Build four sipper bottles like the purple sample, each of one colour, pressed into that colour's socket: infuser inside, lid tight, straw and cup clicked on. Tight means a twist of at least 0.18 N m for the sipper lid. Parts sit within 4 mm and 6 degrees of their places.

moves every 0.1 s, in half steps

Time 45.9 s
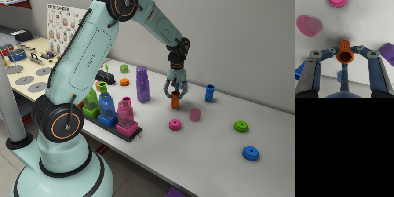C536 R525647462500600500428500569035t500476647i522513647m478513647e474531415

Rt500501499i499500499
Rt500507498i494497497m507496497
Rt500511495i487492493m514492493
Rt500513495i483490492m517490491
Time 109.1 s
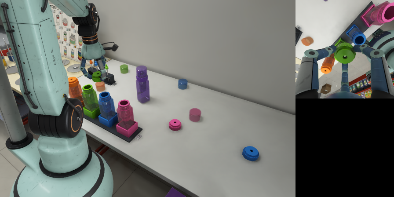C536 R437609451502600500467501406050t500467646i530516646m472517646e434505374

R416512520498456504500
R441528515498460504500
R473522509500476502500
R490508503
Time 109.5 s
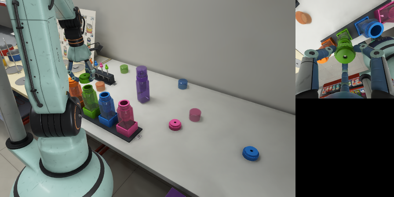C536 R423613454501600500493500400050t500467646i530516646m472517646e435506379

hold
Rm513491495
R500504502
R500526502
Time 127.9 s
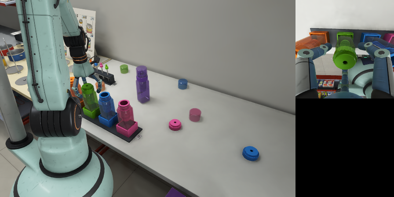C536 R423631454500600500544500410076t500455646i540522647m461523647e434508391

R500468500
R502440500
R516430500
R536436500500496500500m499500500
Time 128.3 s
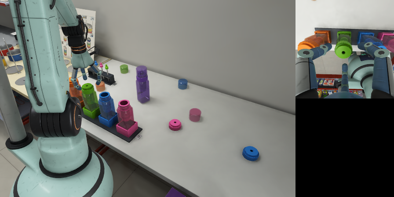C536 R426618454500600501545501411076t500455646i540523647m461523647e435506383

R566456497498480500500
R592478494498464500500
R603492488500456498500
R604500480502456498500
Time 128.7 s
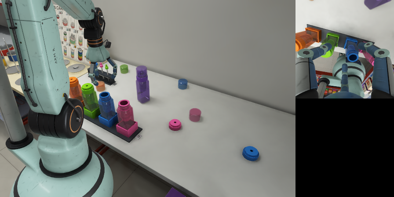C536 R445614452499600500566501425076t500454646i540523647m460523647e434506378

R604506474500456498500
R605510470500454498500
R601512469500456498500
R601514467500456496500
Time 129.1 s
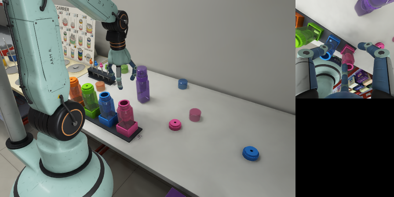C536 R468616446499600500587501451076t500454646i540523647m460523647e434506380

R601514465500454496500
R600516461500454496500
R600516459500456496500
R598518457500456498500
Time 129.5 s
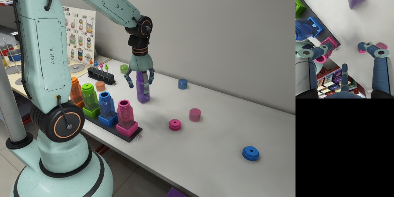C536 R490619437499600501599501483076t500454646i540523647m460523647e438507385

R598518457500456498500
R600520455500454496500
R597520453500454496500
R595520451498456498500
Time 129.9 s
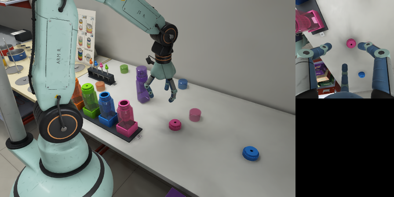C536 R511623427499600501599501517076t500454646i540523647m460523647e448510390

R595520451498456498500
R593522451500456496500
R595522449500454496500
R595522447500454498500
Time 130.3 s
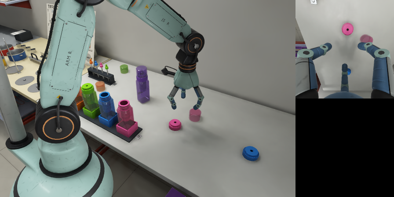C536 R531627417499600501587500549076t500454646i540523647m460523647e462514392

R595524447500454498500
R591524448498456498500
R591526448498456498500
R593526447500456496500
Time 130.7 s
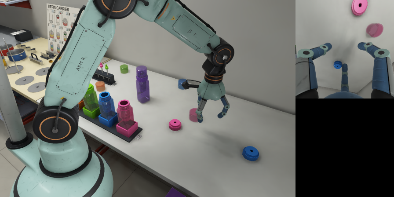C536 R552632406499600500566501575076t500454646i540523647m460523647e477522390

R593528447500456496500
R591530450500456498500
R589532450500456498500
R589534450500456498500
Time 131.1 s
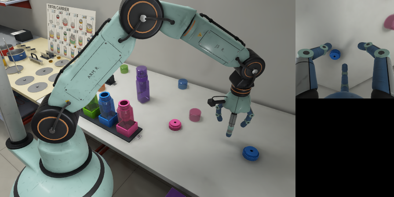C536 R571638394499600500538500593076t500454646i540523647m460523647e493533386

R589540450500454498500
R585548454500454498500
R567554466500456496500
R544554479500460496500
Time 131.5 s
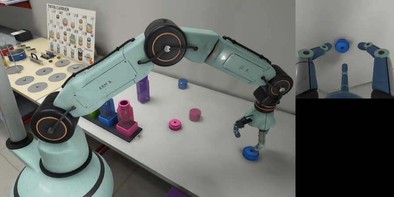C536 R587648386499600501505499600076t500454646i540523647m460523647e507550381

R523536491500474498500
hold
hold
hold
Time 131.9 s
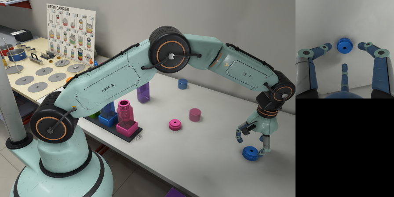C536 R589651385500600501497499600076t500454646i540523647m460523647e509554381

R500524500
R500548500
R502556500
R500548500
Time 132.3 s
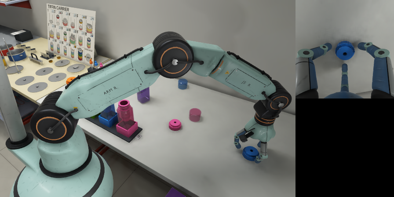C536 R589661385499600500497500600076t500454646i540523647m460523647e511558381

R500526500
hold
R500500500
hold
Rt500506500i495498500m505497500
Rt500512500i489495500m510494500
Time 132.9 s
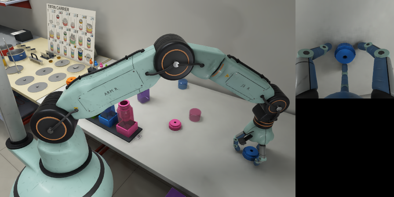C536 R589663385500600500497499600074t500456646i540522647m461523647e512560381

Rt500512500i489494500m510494500
Rt500511500i489494500m511494500
Rt500502500i497498499m503498499
Rt500505498i493496497m508495497
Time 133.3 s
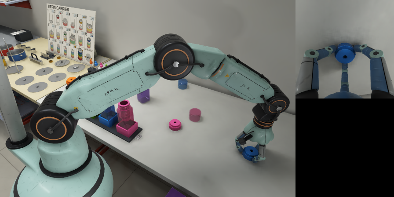C536 R589663385500600500497500600052t500467647i530517647m470518647e512560381

Rt500510497i486492495m514492495
Rt500513496i484491494m517491494
R498496500500496500500
R489476505500480500500
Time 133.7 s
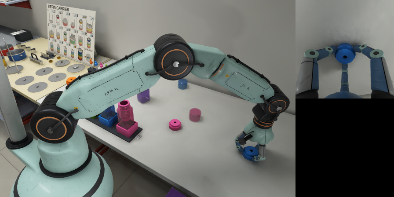C536 R589663385500600500496500600050t500468646i529516646m471517646e512559381

R473452511500464498500
R446444520498456498500
R423448529498452500500
R411452534500452502500
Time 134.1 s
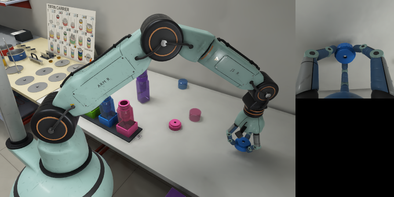C536 R578652389501600500466500594050t500468646i529516646m471517646e503545384

R407456537500454502500
R405458535500452502500
R403460535500452502500
R406462537498454502500
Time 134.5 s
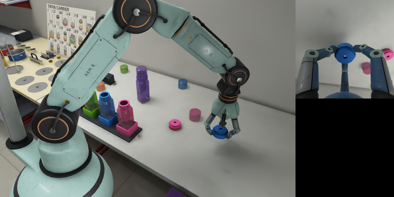C536 R558642397501600500435500576050t500468646i529516646m471517646e487529387

R406462537498452502500
R406462537500452502500
R406464537500454502500
R406464537500452502500
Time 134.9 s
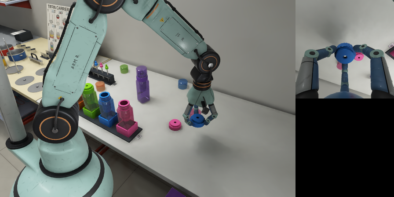C536 R537634404501600500412501548050t500468646i529516646m471517646e470517389

R404464537500452502500
R404466537500454502500
R404466537500452502500
R406466537500452502500i484492495m515490495
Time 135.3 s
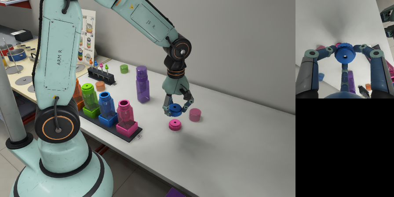C536 R516627412501600500401501514050t500468646i529516646m471517646e451510387

R406466537500452502500
R404466537500454502500
R404468539500454504500
R406470537500454504500
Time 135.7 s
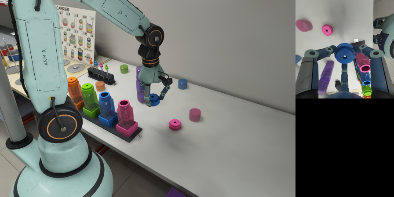C536 R495619420501600500402501478050t500468646i528517646m470516646e435506381

R404470537500452502500
R404470537500452502500
R402472539500452502500
R404474539500454504500
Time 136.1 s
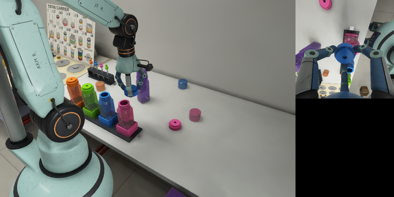C536 R474613427502600500416501445050t500468646i528517646m470516646e425505370

R402476539500454504500t500512496i485492495m516492494
R402484539500454504500
R406496537500452504500
R425514531500454502500
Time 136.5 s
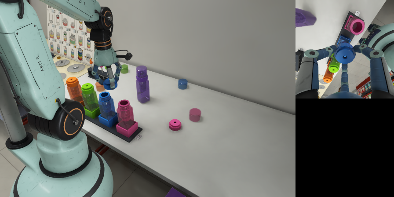C536 R453609435501600500441500419050t500468646i529517646m471516646e428506362

R450528522500460502500
R475520511500476504500
R492508505
hold
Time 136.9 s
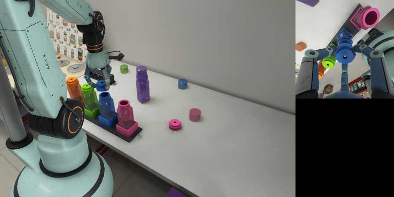C536 R446613438500600500458500409050t500468646i529517646m471517646e431505365

hold
R500524500
R500546500
R500542502
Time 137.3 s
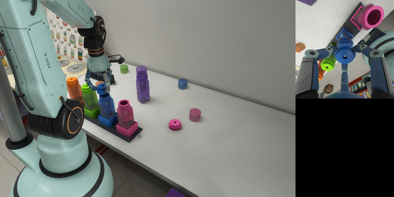C536 R446619438500600500458500409050t500468646i529517646m471517646e431505368

R500528502
R500522498
R500520498
R500512500
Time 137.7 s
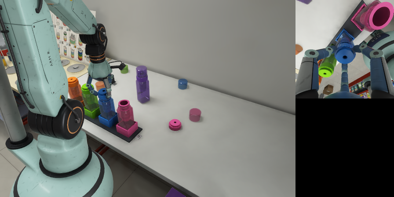C536 R446624438500600500458500409050t500468646i529517646m471517646e433505372

hold
hold
R500502500500548500500
R500502500500598500500
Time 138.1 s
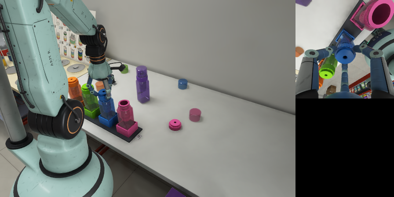C536 R446625438500600500445500417050t500468646i529517646m471517646e433505373

R502502500500616500500
R500502500500620500500
R500502500500620500500
R500502500498618500500
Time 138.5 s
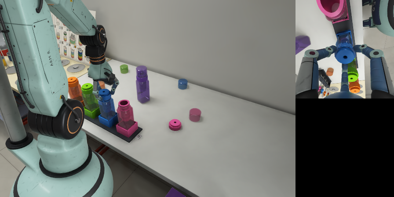C536 R446625438500600500400500491050t500468646i529516646m471517646e433505372

R500502500498618500500
R500502500500618500500
R500502500500618500500
R500502500500618500500
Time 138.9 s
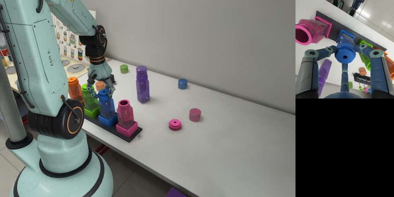C536 R446625437500600500430500571050t500468646i529516646m471517646e433505373

R500502502500620500500
R500502502500618500500
R500502502500616500500
R500502502500618500500
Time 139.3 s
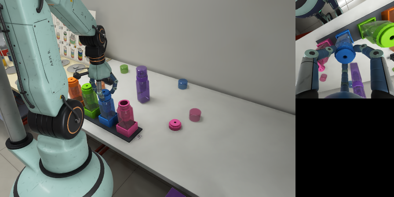C536 R446625437500600500512500599050t500468646i529516646m471517646e433505373

R500502502500618500500
R500502502500620500500
R500502502500618500500
R500502502500618500500
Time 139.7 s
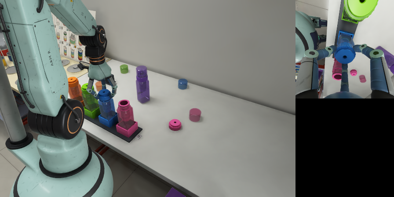C536 R446625438500600500585500553050t500468646i529516646m471517646e433505373

R500502502500618500500
R502502502500618500500
R502502502500620500500
R502502502500618500500
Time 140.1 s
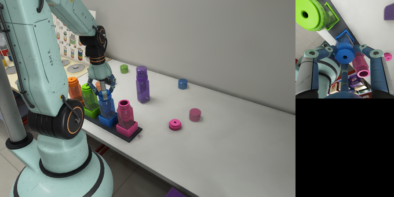C536 R446625438500600500594500467050t500468646i529516646m471517646e433505373

R500502502500618500500
R500502500500616500500
R500502500500620500500
R502502500500612500500
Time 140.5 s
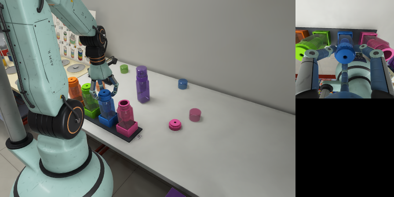C536 R446625438500600500534500406050t500468646i529516646m471517646e433505373

R500502500500570500500
R500500500
R500500500500504500500
hold
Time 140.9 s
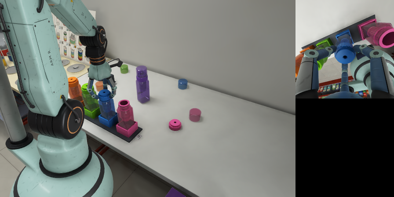C536 R446625438500600500503500400050t500468646i529516646m471517646e433505373

hold
Rt500509497i488495496m511493497
Rt500503499i496498499m504498499
Rt500499500i501500500m499501500
Rt500497500i503501500m498502500
Rt500495500i504502500m496502500
Rt500493500i506503500m495503500
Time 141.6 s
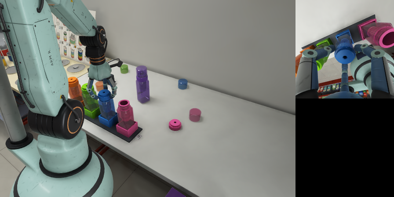C536 R446625438500600500503500400058t500464646i533518646m468519646e433505373

Ri504503500
Rm498501500
R500502500500492500500
R500502500500450500500
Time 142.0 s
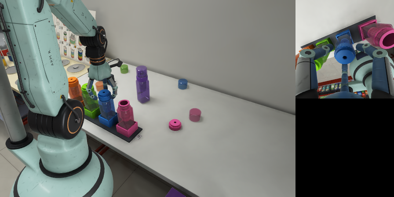C536 R446626438500600500511500401066t500459646i536520646m465520646e433505373

R498504500500406500500
R498502500500386500500
R500500500500380500500
R500500500500380500500
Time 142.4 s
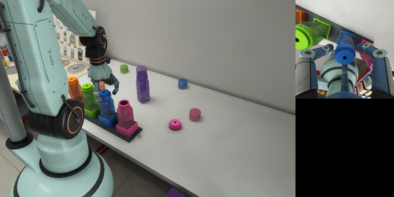C536 R446626438500600500582500442066t500459646i536520646m465520646e433505374

R500500498500380500500
R500500498500380500500
R500500500500380500500
R500500500500380500500
